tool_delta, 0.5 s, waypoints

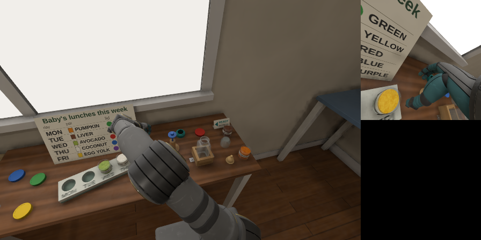R -170 576 489, 0 100 0, 37 0 93, 62, tips 12 2 105, 20 77 105, 5 76 105. Base. Camera 698, 0 69 73, 100 0 0

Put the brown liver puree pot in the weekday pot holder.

R379648453500500456501t500500500i500500500m500500500 B500500500
